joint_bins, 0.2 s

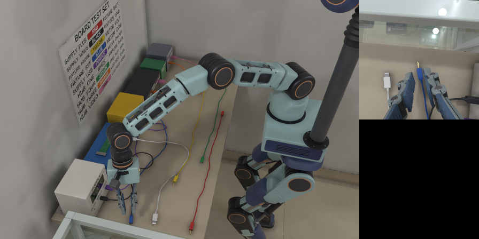R joints -39 62 8 53 6 60 -72, 498 509 82, -8 22 -97, 93 36 0, 20. Torso joints 358. Base. Camera 165 1074 1074, 19 -70 -68, -96 -27 0

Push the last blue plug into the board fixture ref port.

128 129 128 129 128 126 129 37 128 128 128 128
